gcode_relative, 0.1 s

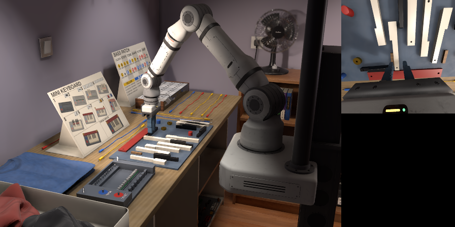R 562 -236 63, 1 0 -100, 1 100 0, 25. Base. Camera -66 1389 718, 30 -90 -32, -95 -32 0

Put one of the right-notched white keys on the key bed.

G91 G1 X0.1 Y-1.0 Z-3.1 A0.0 B0.0 C-0.2 S25.4
